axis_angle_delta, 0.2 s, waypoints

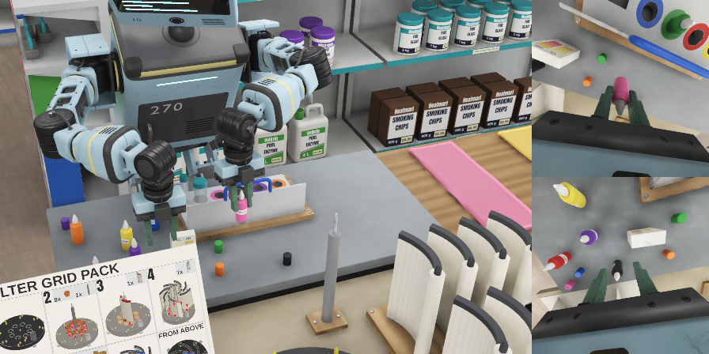R 628 -189 122, -1 1 -100, 0 100 1, 45. L 586 18 139, 11 2 -99, -16 99 0, 27. Base. Camera 1914 -425 1142, -78 30 -55, 34 94 2

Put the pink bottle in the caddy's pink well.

right position: 2.9 -1.2 -1.3; rotation: -0.29 -0.95 0.09 0.6
left position: -2.8 0.1 4.2; rotation: 0.00 0.00 -1.00 4.0; gripper: 2.1
